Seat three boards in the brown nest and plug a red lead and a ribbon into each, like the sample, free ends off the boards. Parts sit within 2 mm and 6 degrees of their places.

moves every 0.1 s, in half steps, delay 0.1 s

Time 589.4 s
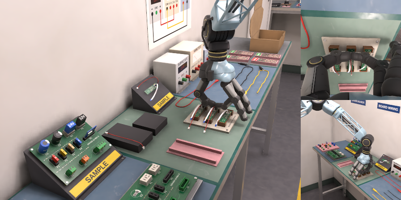C526 R545623474500600494587497450000t500489654i530607670m500508657r470606670e567488387

R501500498
R500496500
Rt500500501i500505497m500499500r500505497
Rt500498501i500513491m500503501r500512492
Rt500496501i500516489m500506501r500515489
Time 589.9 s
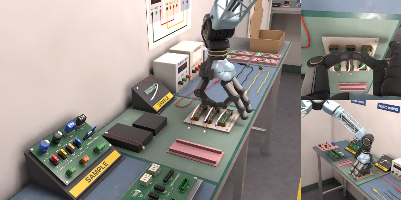C526 R546622474500600493587496450000t500488657i530606670m500507659r470606670e567488386

Ri500514489m500506501r500513490
Rm500505500r500509493
Rm500504500
Rm500501500
R501498498i500503497
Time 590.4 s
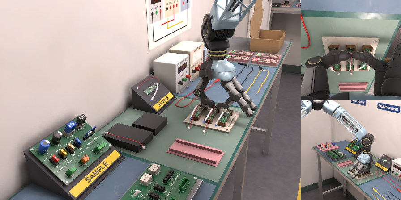C526 R545622474500600493587496450006t500485658i530620661m500514660r470624657e567488386

R500490500i500503497
R500482500
R500486500i500503497
Ri500503497
Ri500503497
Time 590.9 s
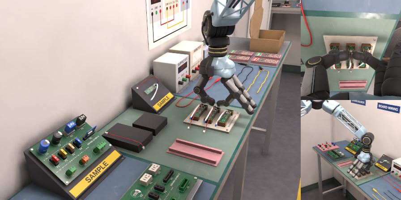C526 R545619474500600493587496450006t500485658i530618663m500514660r470624657e567486385

Ri500503497
hold
Ri500505496
Ri500506495
hold
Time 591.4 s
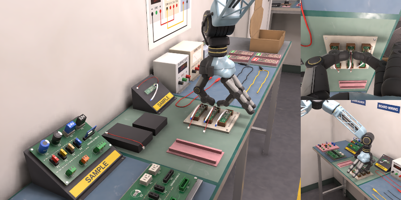C526 R545620474500600493587496450006t500485658i530616665m500514660r470624657e567486386

R499490497i500505496
R495472496i500505496
R480460483498510499500i500505496
R452466459496528499500i500503497
R433482442494542498500
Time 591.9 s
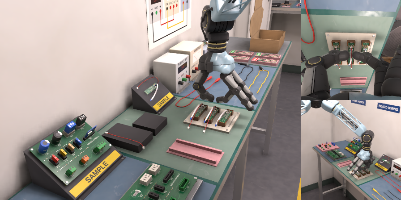C526 R544615472500600492585496448006t500484658i530623659m500514660r470624657e567483383

R429494439492550499500
R436498445489552501500
R439500449489552501500
R441502447491552501500
R443502448492552504500
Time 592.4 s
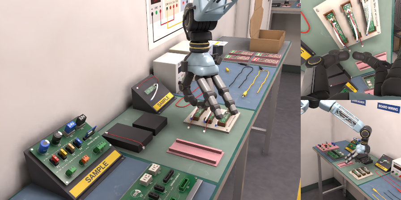C526 R525612457496599486553490416006t500484658i530624657m500514660r470624657e562486373

R447500451492552504500
R448500454492552506500
R446500453492552506500
R445498450492552506500
R443500448494552506500
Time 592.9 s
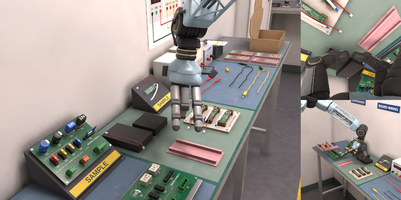C526 R510612444484597484506484401006t500484658i530625657m500514660r470624657e558486363

R442500445495552509500
R437500442495550509500
R432502438495548509500
R438510444498542508500
R458522461499528504500
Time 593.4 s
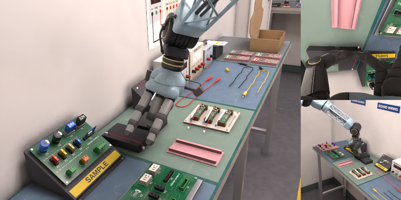C526 R492612429471595489460478411006t500484658i530625657m500514660r470624657e556485349

R479524481499516502500
R491514495
hold
hold
R502500501
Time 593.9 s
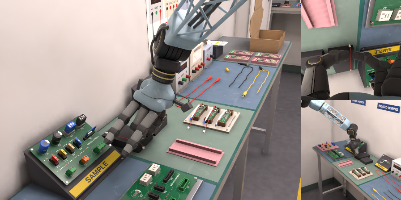C526 R486616423468595493448477418006t500484658i530625657m500514660r470624657e554488343

R501508498
R500522494
R498532493
R497534495
R499528497
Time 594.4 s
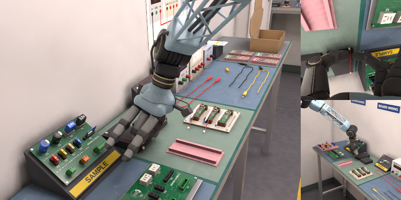C526 R485620422468595493448477418006t500484658i530625657m500514660r470624657e554490344

R498520499
R497512501
hold
hold
hold
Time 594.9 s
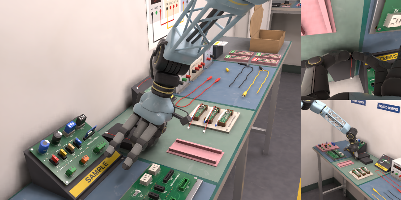C526 R485625422468595493448476418006t500484658i530625657m500514660r470624657e552493345

Rt500503500m500497500
Rt500505500m500495500
Rm500495500
Rt500504500m500495500
Rt500500499i500499501m500498499
Rt500501498i500494505m500496497r500494505
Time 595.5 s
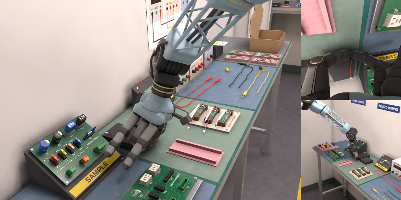C526 R485625422468595493448476418000t500488659i530625657m500510661r470624657e552493345

Rt500503498i500493506m500495497r500493506
Ri500492506r500492506
Ri500492506r500492506
Ri500492506r500492506
R500494500t500505497i500492505m500493496r500492505
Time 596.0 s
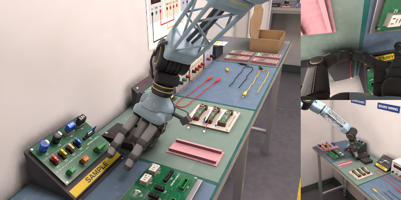C526 R485625422468595493448476418000t500488658i530615665m500510660r470615665e552493345

R502482501t500507495i500492505m500488493r500492505
R502464501t500509495i500492505m500486492r500492505
R503442499500496500500i500492505r500492505
R509428505500488500500i500492505r500492505
R528424518503474497500i500494503r500494503
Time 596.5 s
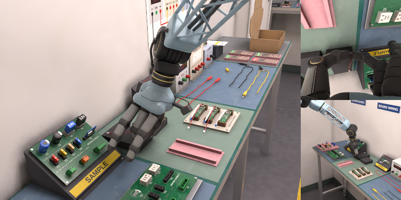C526 R485616422468594493450477416000t500488658i530602673m500509661r470602673e554488343

R550438535504462495500i500496502
R569468548504454493500
R578492557506448494500i500497501r500497501
R578500557506446496500
R576500552506448496500
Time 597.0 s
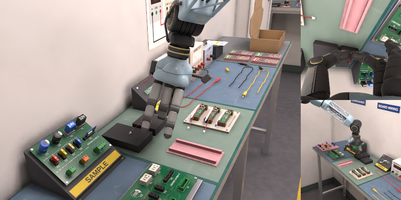C526 R502605433476596486487483402000t500488658i530596676m500509661r470596676e559479351

R574502551508448496500
R570502550508448496500
R570500550508450496500
R572498549509450499500
R572498549509448499500
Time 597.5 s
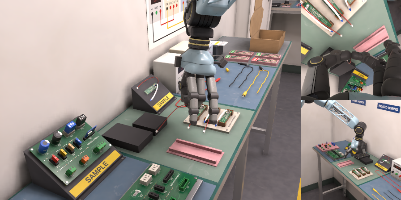C526 R522605446486598484535490407000t500488658i530595676m500509661r470595676e563477364

R574500551508448501500
R578502553508448501500
R581500554508450501500
R585498557508452502500
R579512555506458502500
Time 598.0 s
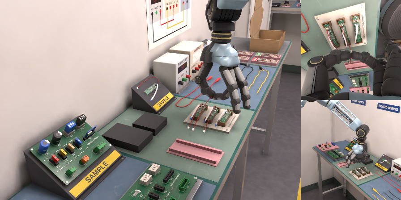C526 R541605459492599486572496431000t500488658i530595676m500509661r470595676e570473375

R564538544504470501500
R540556526502482501500
R517554512502492501500
R504536501
R500516500
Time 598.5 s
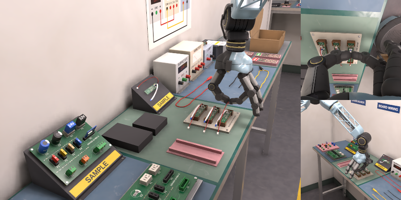C526 R556616469493599487587500451000t500488658i530595676m500509661r470595676e573476387

hold
hold
R501500498
R500504500
R499512504
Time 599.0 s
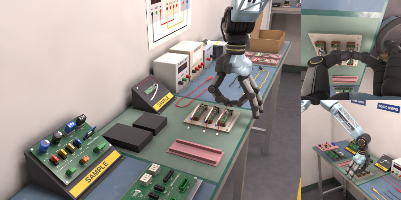C526 R556617468493599488587500451000t500488658i530595676m500509661r470595676e573477387

R500516506
R499514504
R499510502
R500506500
R500504500
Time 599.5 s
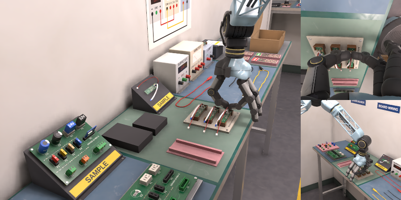C526 R556621469493599488587500451000t500488658i530595676m500509661r470595676e572480389

R500502500
R500502500
hold
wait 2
R503502499
hold
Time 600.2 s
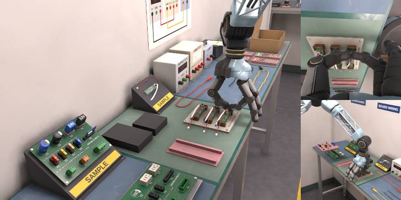C526 R556621469493599488587500451000t500488658i530595676m500510661r470595676e572480389

R503502497
R503502497
R503502497
R503502499
R503502499
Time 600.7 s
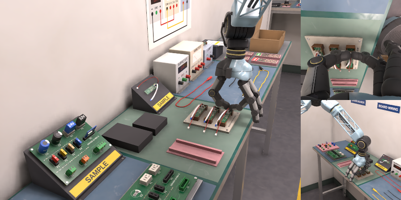C526 R556621469493599488587500451000t500488658i530595676m500509661r470595676e572480389

R501502498498498499500
R499502497496498501500
R498502499495500503500
R498500499
R498500499497500503500
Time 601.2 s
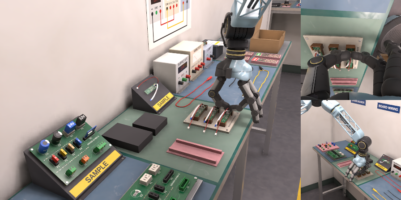C526 R556622469492599485587499451000t500488658i530595676m500509661r470595676e573480390

R498500499495500503500
R498502499492500504500
R497502501492500504500
hold
hold
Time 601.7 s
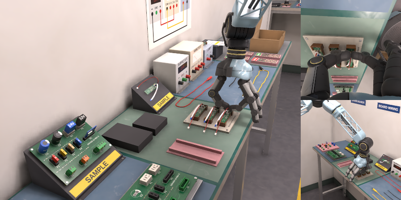C526 R556622469490597480587499451000t500488658i530595676m500509661r470595676e575481394

hold
hold
hold
R500502500495498503500t500507495i500499500m500488493r500499500
R500502500492498506500t500506496i500499500m500489494
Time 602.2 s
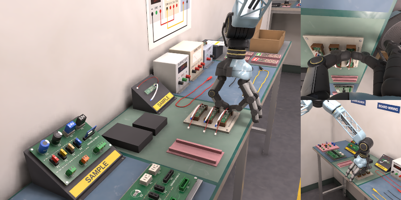C526 R556622469489597480587499451000t500488658i530595676m500509661r470595676e575481394

R500502500492500504500t500504497i500508496m500493496r500508496
Rt500499498i500517491m500499498r500517491
Rt500496499i500523486m500503499r500523486
R500500500m500504500
Rt500496501i500513490m500505501r500513490
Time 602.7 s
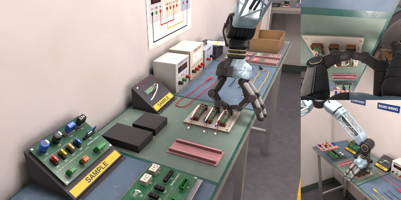C526 R556622469487596476588499452001t500487657i530612666m500510659r470613666e576482397

R500500500503500499500t500498501i500508494m500502501r500508494
R499498497511500493500t500499500i500506496m500501500r500506496
R499494496519500487500i500504497r500504497
R499492496522500484500e471490440
R497492497522500484500e471494440
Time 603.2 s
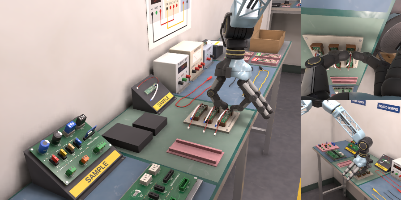C526 R556622468494599484588498452006t500484658i530624658m500514660r470624657e573481392

R499496497514500488500i500503497
hold
R501500503
Rt500501500i500503497m500498500
Rt500505500m500495500
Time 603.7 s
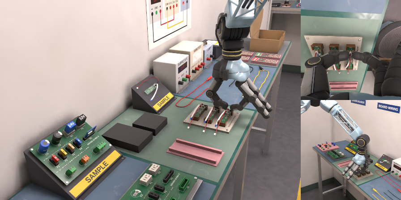C526 R556621468500600492587496451006t500484658i530622659m500514660r470625657e569481384

hold
Rm500495500
Rt500504500
R500504500t500501499i500503497m500497498r500498501
R500508500t500501499i500499500m500496498r500493505
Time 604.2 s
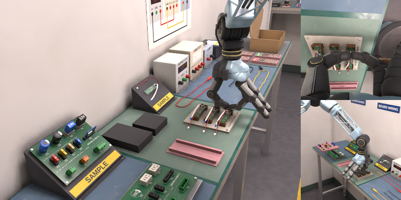C526 R556621468500600493587496451000t500489658i530621660m500509661r470625657e569481384

R500512500t500502498i500498502m500495497r500493506
R500516500t500502499i500497502r500494505
R501520498i500498501r500494504
R501522498i500498501r500492506
R501526498500500500500i500501499m500496500r500493505
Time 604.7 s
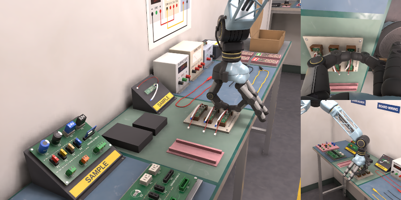C526 R555623468500600493587496451000t500489656i530612667m500508658r470615664e569482384

R501530498r500495504
Rr500494504
R501526498
R501516498
R501504498
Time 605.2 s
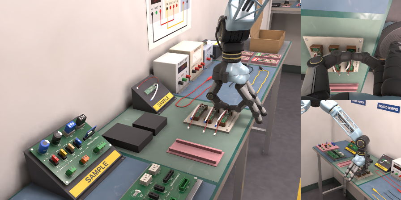C526 R555623468500600493587497451000t500490654i530609669m500509657r470606670e569482384

R501500498
R501496498t500501501i500505496
Rt500500501m500499500r500504497
Rt500497500i500513490m500503500r500513491
Rt500496500i500512491m500506500r500516489
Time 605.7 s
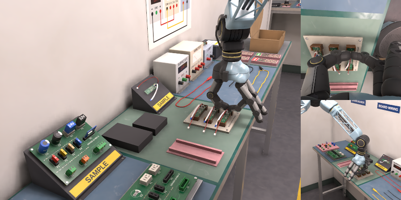C526 R556622468500600493587496451000t500489657i530610669m500508660r470608669e569481384

Rt500496501r500513490
Ri500505496r500508493
R500498500i500505496r500503497
R500490500r500505496
R500482500
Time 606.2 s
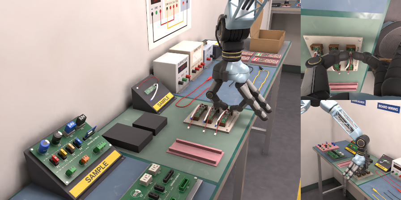C526 R556622468500600493587496451005t500485658i530623659m500513660r470621661e569481384

hold
R500496500r500501499
hold
hold
hold
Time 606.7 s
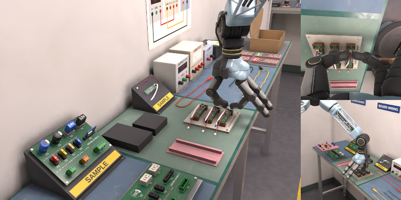C526 R555620468500600493587496451006t500485658i530625657m500514660r470625657e569480383

hold
hold
hold
hold
hold
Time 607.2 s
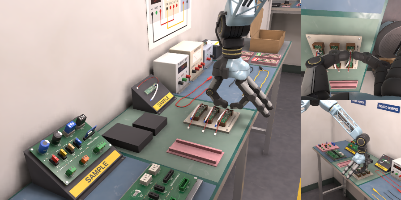C526 R556620468500600493587496451006t500485658i530625657m500514660r470625657e569480383

hold
hold
hold
hold
hold
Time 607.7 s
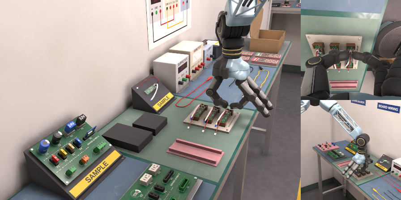C526 R555620468500600493587496451006t500485658i530625657m500514660r470625657e569480383

R500480500t500497500m500502500
R500460500t500494500m500506500
R499438502499500504500t500491500m500509500
R497426503496500505500t500489500m500511500
R491418508494500506500t500487501m500512500
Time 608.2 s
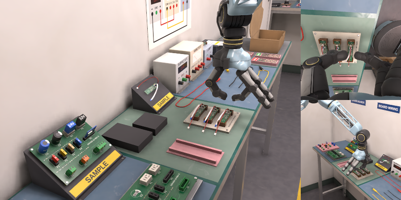C526 R555610468498600492587498451018t500478658i530625657m500520660r470625657e571475381

R487422506493500508500
R489436507494500506500
R492452506t500497499
R494476504497500501500
hold
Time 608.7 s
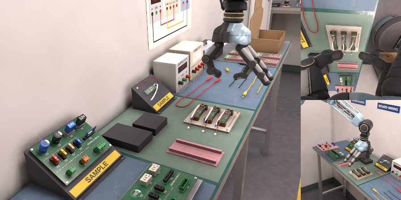C526 R552592470494599488587500451039t500468658i530625657m500530660r470625657e577466381

hold
R500500500
hold
hold
hold
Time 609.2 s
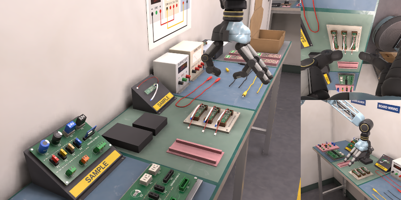C526 R552592470493599488587500451040t500467657i530625657m500530660r470625657e578466381

hold
hold
hold
hold
hold
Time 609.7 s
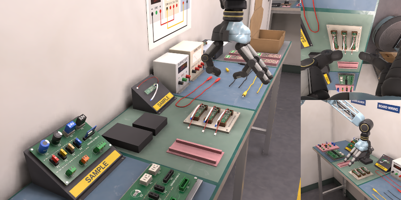C526 R552592470493599488587500451040t500467657i530625657m500530660r470625657e578466381

done
